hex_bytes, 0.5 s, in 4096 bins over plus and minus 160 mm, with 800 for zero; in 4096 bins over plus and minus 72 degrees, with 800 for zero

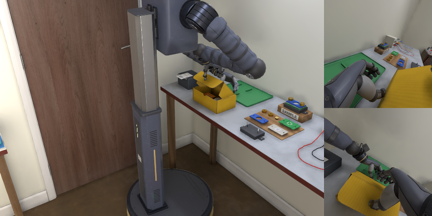R 243 731 1682, -3 98 18, 85 -7 53, 65, tips 15 9 125, 21 89 126, 4 89 125, -12 89 122, -28 90 109. L 359 846 1737, -4 61 -79, -99 6 10, 42, tips 15 -18 124, 21 -75 125, 4 -76 126, -13 -76 122, -27 -77 109. Base. Camera 911, -2 48 88, 100 4 0

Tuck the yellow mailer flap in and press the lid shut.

7C47EE9537BD8067F4AB180B95D7CC8007767F68017B37F48017C88008077CF7FE8008008008008008008F9800800800800800800800800800800800800800800800800800800
